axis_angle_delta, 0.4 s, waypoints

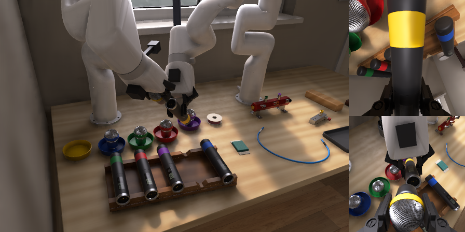R 380 -199 254, -46 49 -74, 64 76 11, 46. L 320 -116 155, 64 -22 -74, 53 82 21, 34. Camera 1023 -362 585, -81 27 -52, 30 95 4

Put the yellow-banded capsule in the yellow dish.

right position: -3.9 -11.3 -2.8; rotation: -0.90 -0.34 -0.29 19.8; gripper: 3.7
left position: 6.2 1.4 -1.0; rotation: -0.11 0.87 0.49 26.8; gripper: 0.0
